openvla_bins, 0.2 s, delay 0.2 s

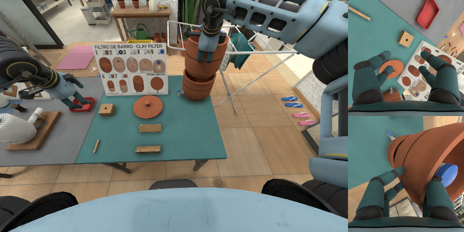R 131 -255 508, 7 19 98, 20 -96 17, 2, tips 19 -10 130, 19 8 130, -19 8 130, -19 -10 130. L -371 -80 456, -15 16 98, -50 -86 7, 58, tips 19 37 131, 19 -38 131, -19 -37 131, -19 37 131. Base. Camera 589, 0 -55 -84

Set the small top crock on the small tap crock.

128 129 130 132 128 128 0 128 128 128 128 128 128 128 128 128 128 128 128 128 128 128 128 128 128 133 128 128 128 128 128 128 128 128 128 128 128 128 128 128 128
